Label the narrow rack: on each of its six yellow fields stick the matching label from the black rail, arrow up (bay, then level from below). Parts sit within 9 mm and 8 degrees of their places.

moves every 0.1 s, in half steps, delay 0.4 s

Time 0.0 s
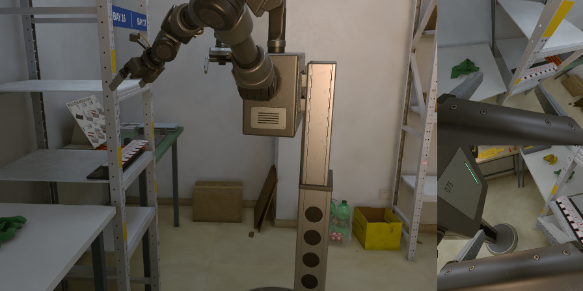C514 R497523673490567426401497511110e536515766 L423527562434558548559500581110e496472474

hold
B499500503
B495500510
B490500520
L503498497 B485500531
B481499542
L505498494 B476499551
R501498496 B472499558
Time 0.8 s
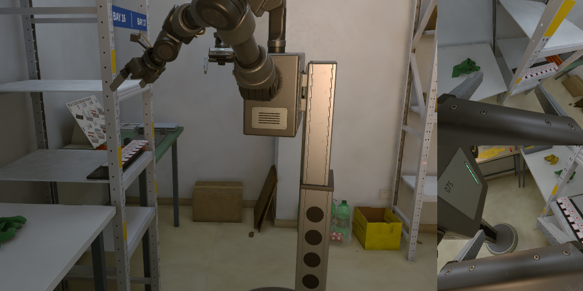C514 R497523671492567426400497508110e534515765 L425527558433558546556500583110e502472472

L504500499 B469498564
L504498501 B466498573
B464497577
B462497579
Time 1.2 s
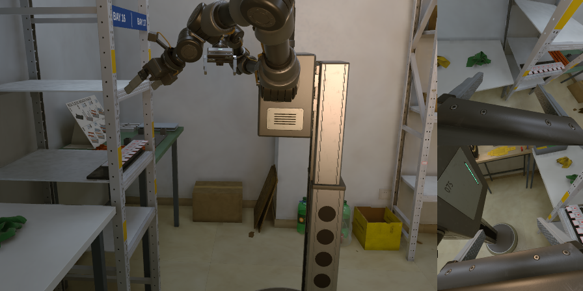C514 R498523658504567426400497492110e522515758 L446527534426558535543500590110e530472464

B460497583
B459497583
L502498502 B459497585
R502500502 B461497583
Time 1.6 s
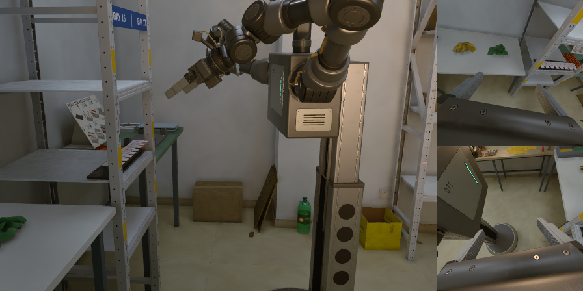C514 R503523642519567428404497472110e503515743 L476527511421558519524500597110e577472458

B462497580
B464497574
B466497569
L497500503 B470498563
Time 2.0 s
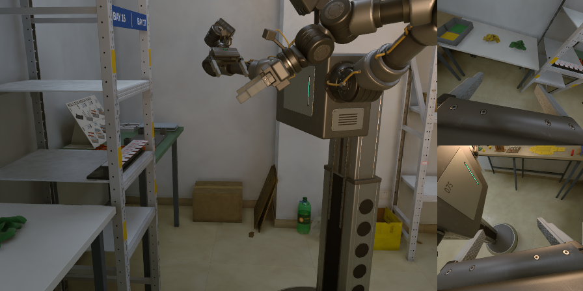C514 R513523625535567435413497450110e489515723 L519527491418558500500500600110e630473464

B474498555
B477498546
B481499538
L496500500 B486499528
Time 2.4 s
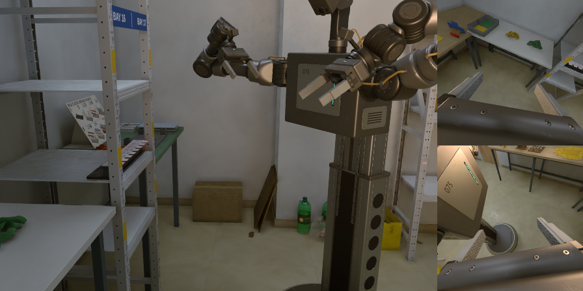C514 R524523612548567444426497433110e480515703 L558527483420558483479500598110e672473479

R498500503 B492499518
B496499509
L493502500
hold
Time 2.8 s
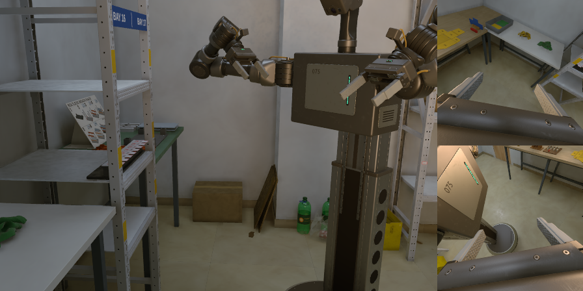C514 R532523606554567450434497425110e478515692 L581526482423558473467500594110e693472492

hold
hold
hold
B500500500 E494498
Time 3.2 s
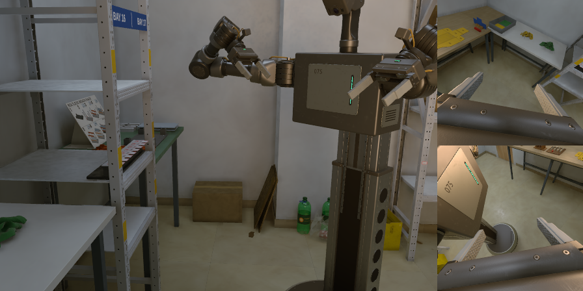C514 R532523606555567450435497424110e478515691 L581527482423558473466500594110e695472493

E473493
E441485
E406476
E378469
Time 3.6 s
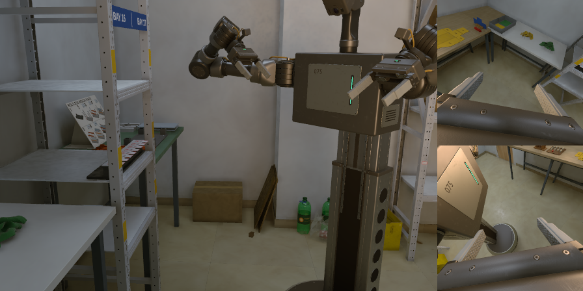C514 R533523606555567450435497424110e478515691 L582527482423558473466500594110e695472493

E362465
E360464
E373468
E399474
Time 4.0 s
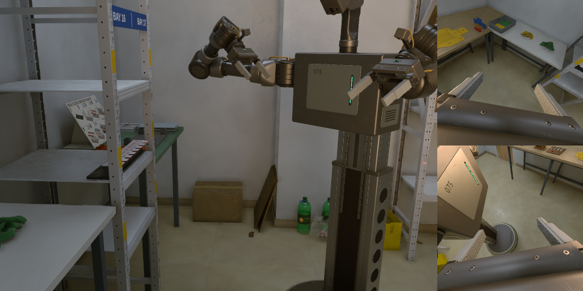C514 R532523606555567450435497424110e478515691 L582527482423558473466500594110e695472493

E436484
hold
hold
hold
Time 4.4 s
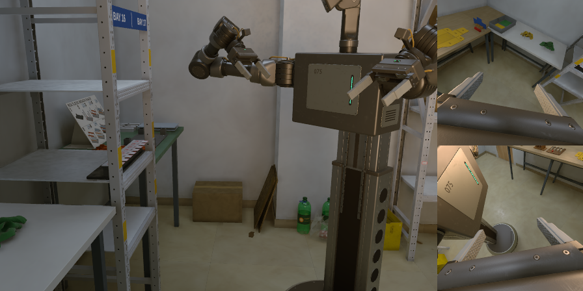C514 R532523606555567450435497424110e478515691 L582527482423558473466500594110e695472493

hold
hold
hold
R490506495497502497460
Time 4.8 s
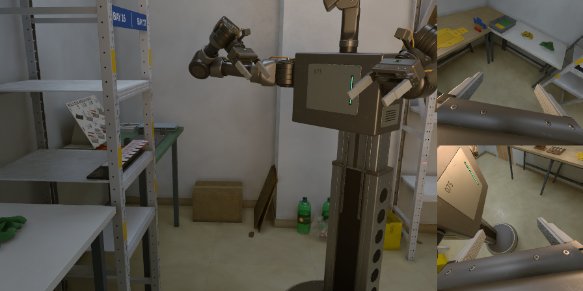C514 R532523606555567450435497424110e478515691 L582527482423558473466500594110e695472493

R474514488495506491460
R451526478489512483460
R431538471483516479460
R415546468480518476460
R409550469477520474460
R408552471477520473460
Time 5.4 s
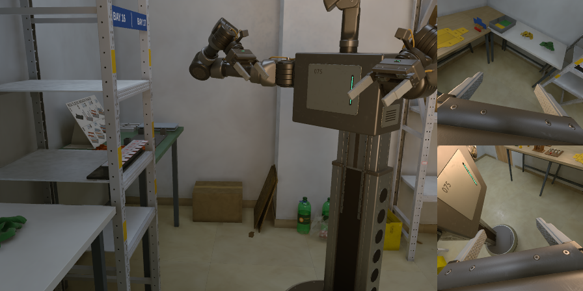C514 R527526604557561445432498427085e479520695 L582527482423558473466500594110e695472493

R405556476475522473468
R404558483475522475500
R404560490475522475500
R405562498475520475500
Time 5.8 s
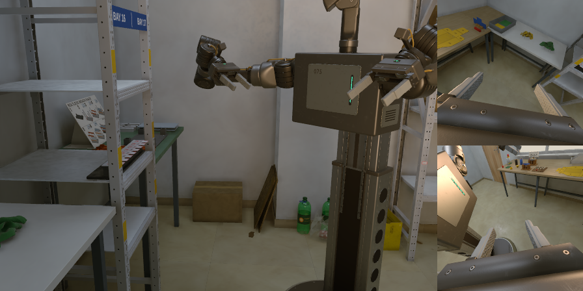C514 R512534598558544432424501435049e484532705 L582527482423558473466500594110e695472493

R406564506474520476500
R410564515475522475500
R413564525475522475500
R419562533475522475500
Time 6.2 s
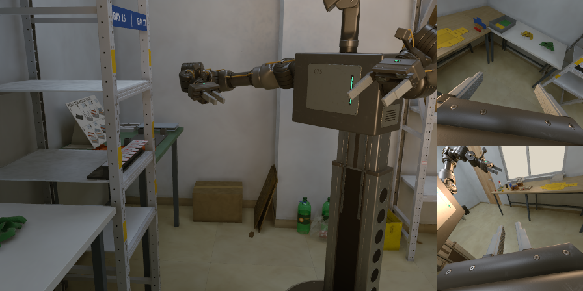C514 R489548595552518417415507448024e489540711 L582527482423558473466500594110e695472493

R423562540477524474500
R429558544480524476500
R433554549480526476500
R439548553480526476500
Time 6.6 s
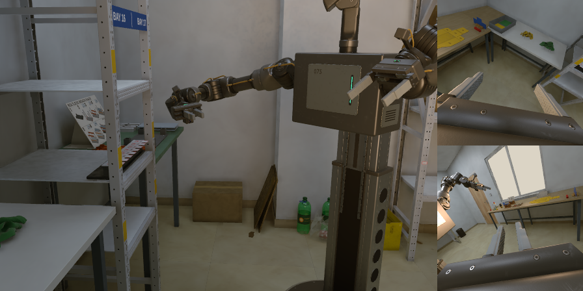C514 R473560599542497409410513458024e493550712 L582527482423558473466500594110e695472493

R446544555480526476500
R450540554480526476500
R452538553480528476500
R454532552480528476500
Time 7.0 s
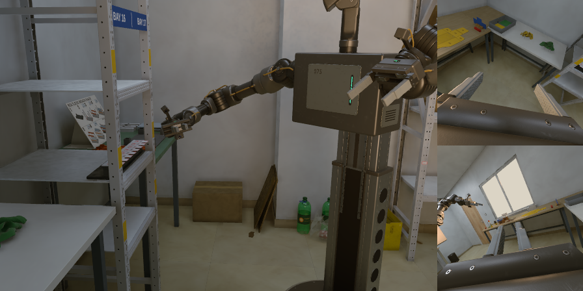C514 R457573611521476405407525473024e500564713 L582527482423558473466500594110e695472493

R458530553482528475500
R460528552482530475500
R462524551483530477500
R463524548483530477500
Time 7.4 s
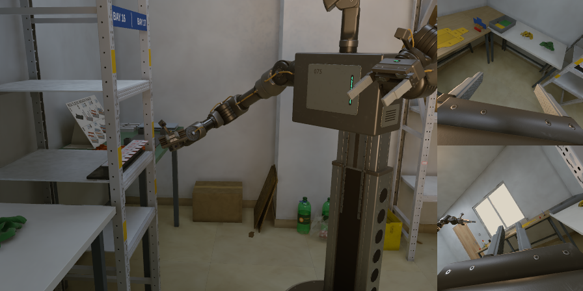C514 R447582622497462408408538487024e510577712 L582527482423558473466500594110e695472493

R466522545483528477500
R468522544481528477500
R468520544483528477500
R469520542482530475500
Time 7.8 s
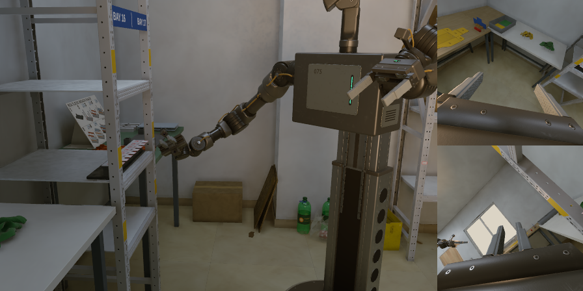C514 R440587632475455415414551499024e520587711 L582527482423558473466500594110e695472493

R471518541483530477500
R472520539484528476500
R472518539484528476500
R473518536484528476500
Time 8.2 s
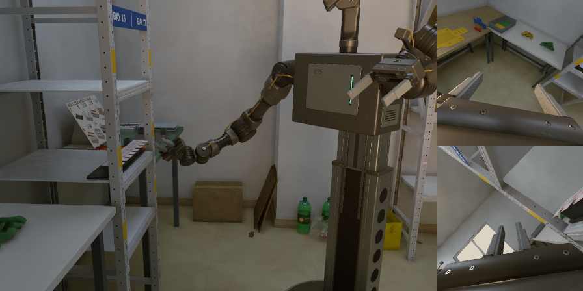C514 R432592642448451430426567509024e528595708 L582527482423558473466500594110e695472493

R473520536484528474500
R475516535484528474500
R475516535484528474500
R476516533484526476500
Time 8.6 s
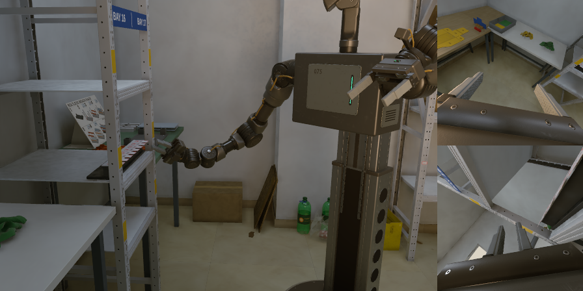C514 R427596649429454446439578514024e535600705 L582527482423558473466500594110e695472493

R476518533484526474500
R477518530484528474500
R479516529486528473500
R479516529486526473500
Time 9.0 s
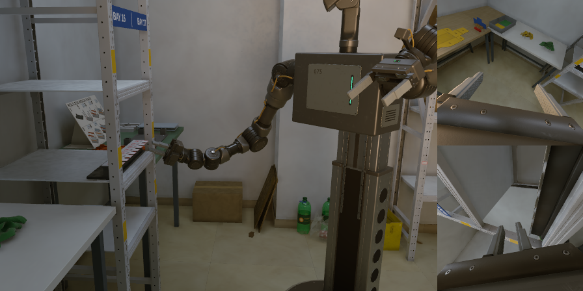C514 R421600658412465469459590514024e540604701 L582527482423558473466500594110e695472493

R479518529485524472500
R480516527486524473500
R483516524486524475500
R487512516489518483500
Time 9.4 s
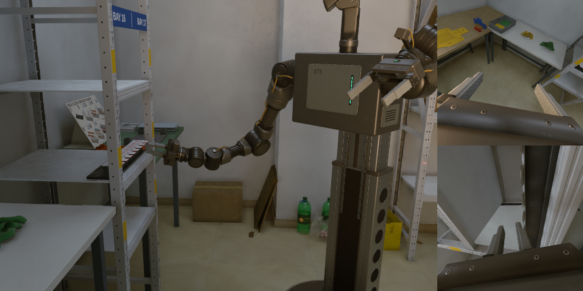C514 R417603663403479487477597510024e541607696 L582527482423558473466500594110e695472493

R493508509493512488500
R496502506
R499500503
hold
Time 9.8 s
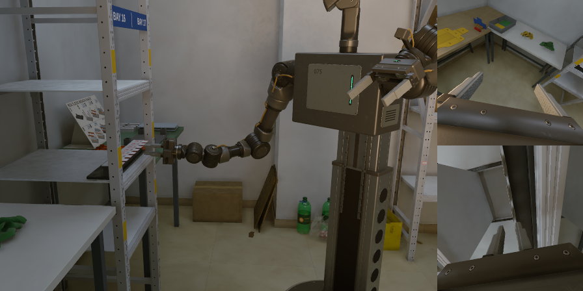C514 R413607669400497506497600501024e540609690 L582527482423558473466500594110e695472493

hold
R477500502
R455500505499500498500
R453498505
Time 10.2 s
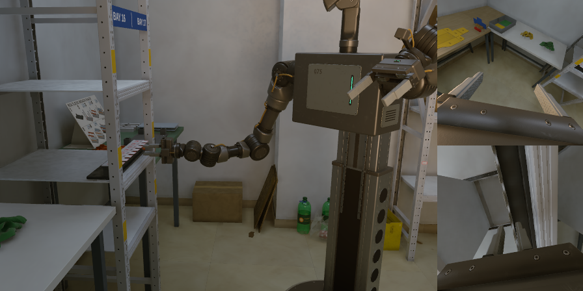C514 R412607669400500509500600500024e539609689 L582527482423558473466500594110e695472493

R467502502
R484500502
R494498500
hold
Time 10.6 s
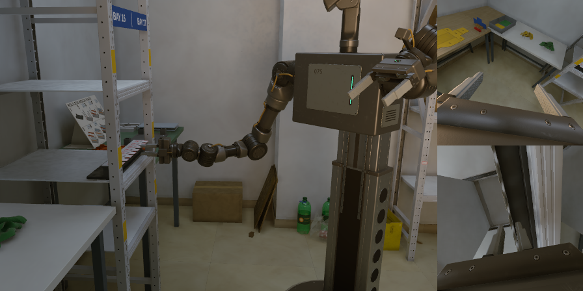C514 R407607670400500509500600500024e533607687 L582527482423558473466500594110e695472493

R500500500500500500476
hold
hold
hold
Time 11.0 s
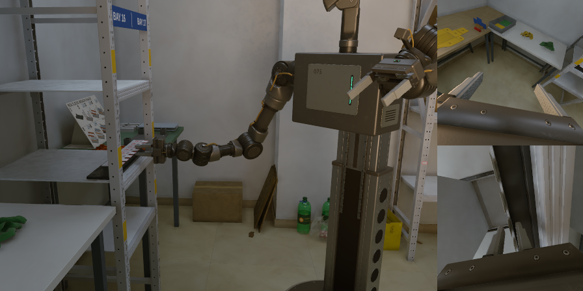C514 R403607670400500509500600500024e531607687 L582527482423558473466500594110e695472493

hold
hold
R502498499
R502490499
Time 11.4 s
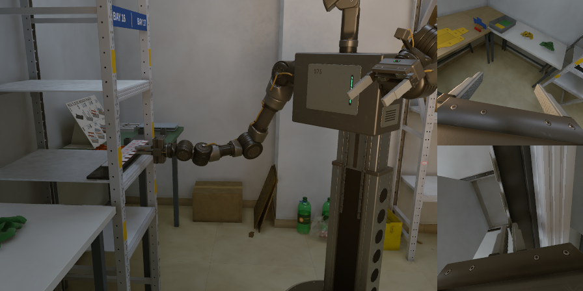C514 R403607670400501509501600500000e531607687 L582527482423558473466500594110e695472493

R502482499
R508474499
R516474498
R515480499
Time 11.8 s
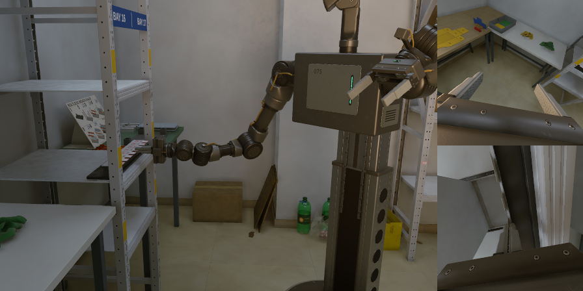C514 R404606670400501509501600500000e531607687 L582527482423558473466500594110e695472493

hold
hold
hold
hold
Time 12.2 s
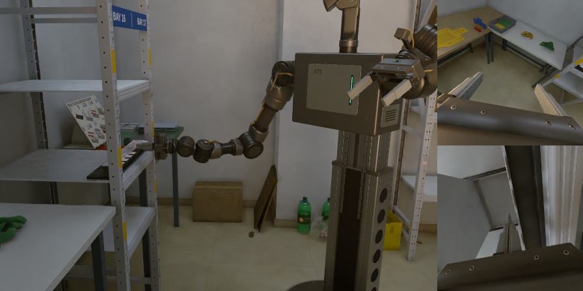C514 R406602670400501509501600500000e533607689 L582527482423558473466500594110e695472493

R514492492499500503500
R530482482500500504500
R554468467501500508500
R570454454502500512500
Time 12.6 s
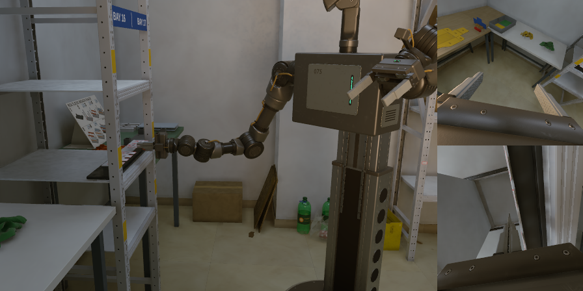C514 R406601670400501509501600500000e533607689 L582527482423558473466500594110e695472493

R577446445501500513500
R565434441501500513500
R545424438502500512500
R522414436502500510500
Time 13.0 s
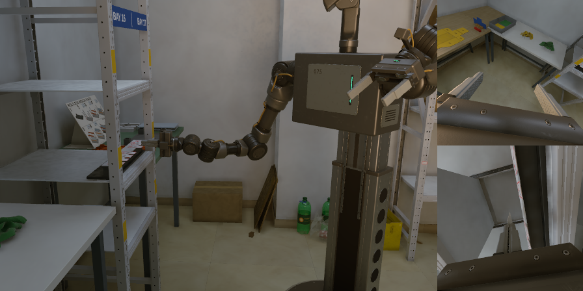C514 R418594662401494509494600501000e540610687 L582527482423558473466500594110e695472493

R503408435500500511500
R495406436499500509500
R493404436501500508500
R493406436501500508500
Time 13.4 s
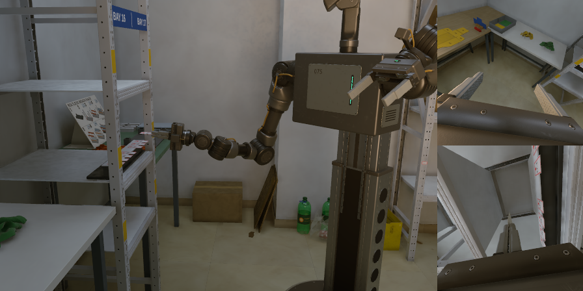C514 R426578649401487508487599501000e542613678 L582527482423558473466500594110e695472493

R493406436501500508500
R492406435501500508500
R493406436501500508500
R493408436501500508500
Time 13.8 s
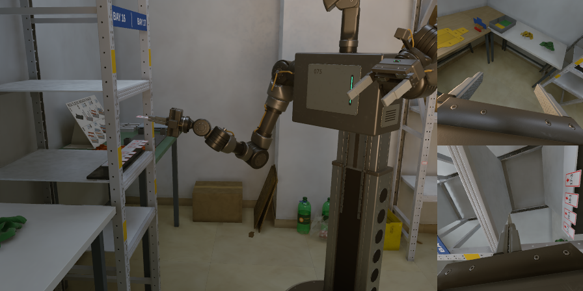C514 R425561638402482508482598502000e533611662 L582527482423558473466500594110e695472493

R493406436499500509500
R493406436499500509500
R493404436501500508500
R493408436501500508500
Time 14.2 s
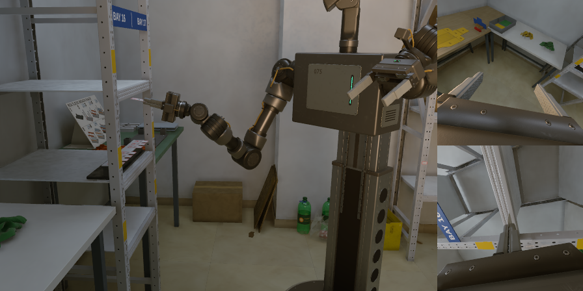C514 R423541624403476508476597502000e522605644 L582527482423558473466500594110e695472493

R495406436501500508500
R492410439501500508500
R483426451
R472448466
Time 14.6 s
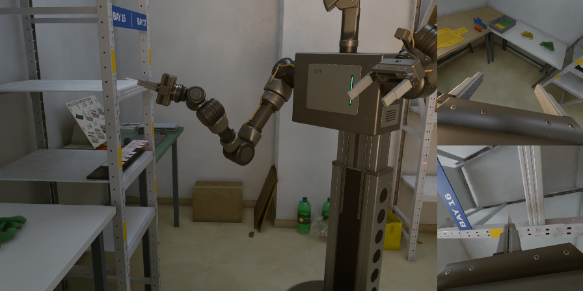C514 R421520609405470509470595502000e514595627 L582527482423558473466500594110e695472493

R466480483500498494500
R463510499498498484500
R465524505498500473500
R467522504498500467500
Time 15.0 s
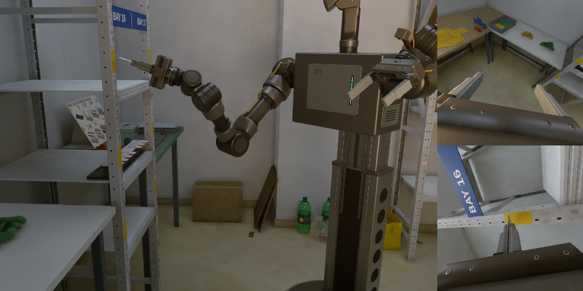C514 R417506600406467509468595503000e507583615 L582527482423558473466500594110e695472493

R471516503497500465500
R473510502497500465500
R479506502497500471500
R485504501497500480500
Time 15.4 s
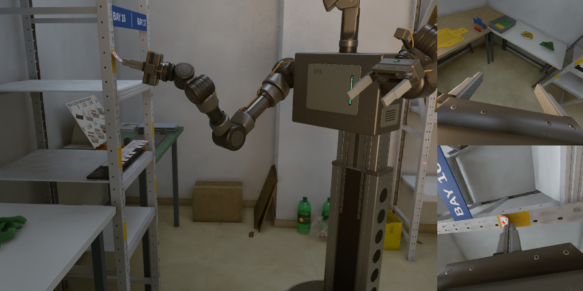C514 R410510600401486508486599501000e505576610 L582527482423558473466500594110e695472493

R488504502498500490500
R490500502500500496510
R493500503500500500507
R494500502500500500500
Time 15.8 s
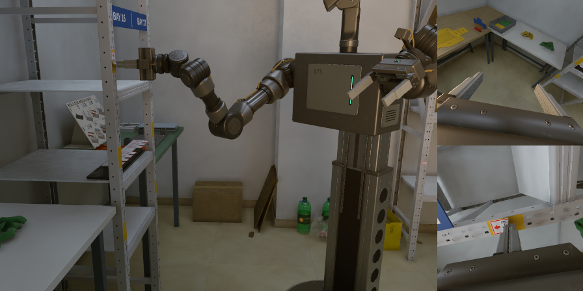C514 R406511601400504509504600500000e502564603 L582527482423558473466500594110e695472493

hold
hold
hold
hold
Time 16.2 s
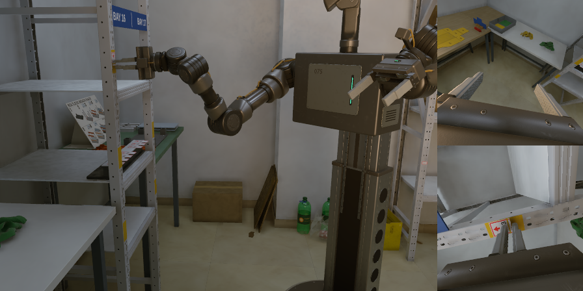C514 R405511601401505509505600500005e501563603 L582527482423558473466500594110e695472493

R496498501
R492500501
R492502501
hold
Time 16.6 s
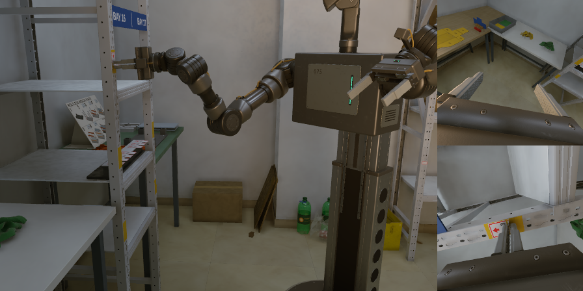C514 R405511601401505509505600500005e501563603 L582527482423558473466500594110e695472493

hold
R496504500500500500507
R496508500500500500513
R496510500
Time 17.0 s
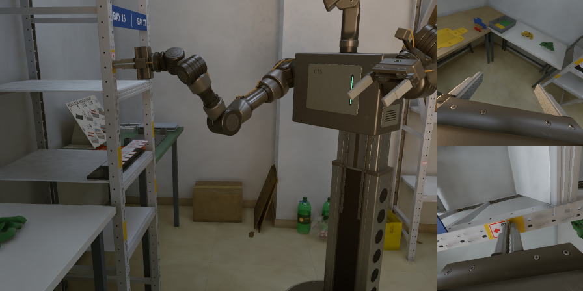C514 R404511601400505509505600500005e500562604 L582527482423558473466500594110e695472493

R496504500500500500510
R496506500
R496502500500500500508
R496506500
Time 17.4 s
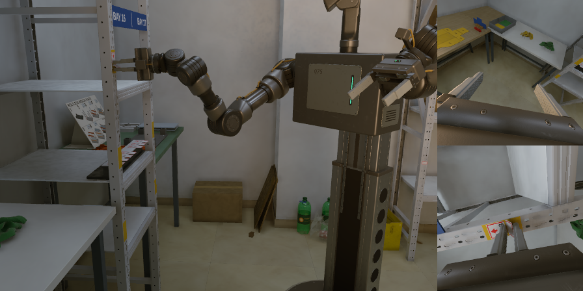C514 R404513601401505509505600499017e501564604 L582527482423558473466500594110e695472493

R496504500
R496506501
hold
R500502500
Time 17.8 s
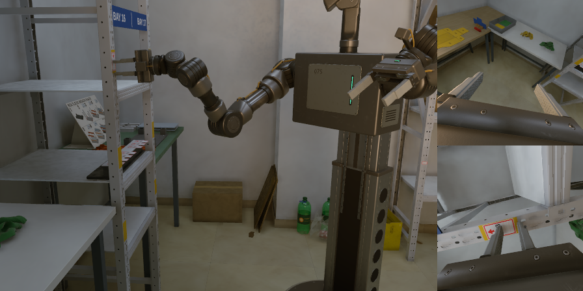C514 R404514601401505509505600499032e501564604 L582527482423558473466500594110e695472493

R504496500500500500500
R504478500501500502500
R501464502500500506500
R494470502
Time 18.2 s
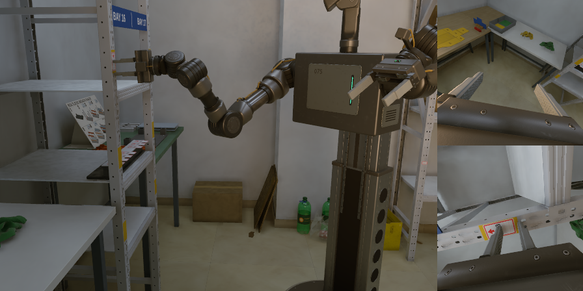C514 R404514601401505509505600499032e501565604 L582527482423558473466500594110e695472493

R490488502500500504500
R491498499500500506500
hold
R494500500501498504500
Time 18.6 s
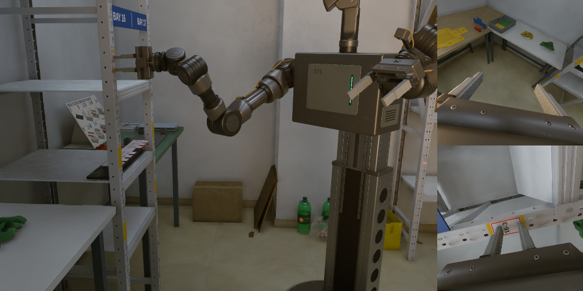C514 R404509601400502509502600500031e500563604 L582527482423558473466500594110e695472493

hold
hold
R510510505500500500492
R527522509
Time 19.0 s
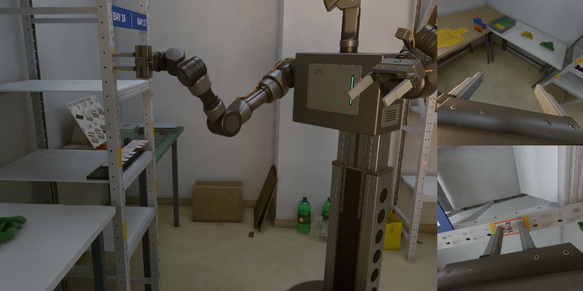C514 R404509601400499509499600500032e500564605 L582527482423558473466500594110e695472493

R545548521
R552570536
R538588548
R517598556
